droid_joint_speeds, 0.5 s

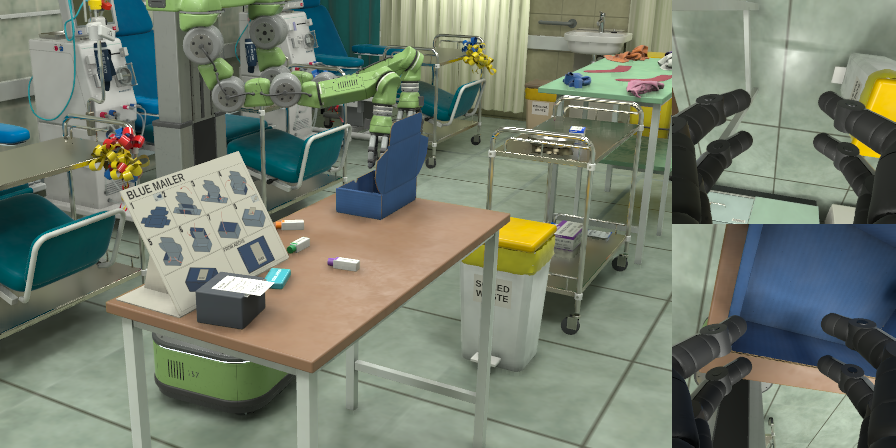R joints -27 26 56 19 41 -135 149, 570 10 112, -1 -18 -98, 29 -94 17, 54, tips 19 -35 146, 18 35 146, -18 35 146, -18 -35 146. L joints 16 7 64 44 69 -149 -43, 565 301 138, 6 -11 -99, 4 99 -11, 49, tips 18 33 146, 18 -33 146, -18 -33 147, -18 33 146. Torso joints 690. Base. Camera 1569 -2400 794, -41 86 -32, 90 43 0

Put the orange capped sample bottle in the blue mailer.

[0.39, -0.71, 0.45, 0.53, 0.36, -0.40, -1.87, 0.57, 0.000, 0.000, 0.000, 0.000, 0.000, 0.000, 0.000, 0.000, 0.000, 0.000, 0.000, 0.000, 0.00, 0.00, 0.00, -0.02, -0.02, 0.03, -0.03, 0.61, 0.000, 0.000, 0.000, 0.000, 0.000, 0.000, 0.000, 0.000, 0.000, 0.000, 0.000, 0.000, 0.002, 0.000, 0.000, 0.000]
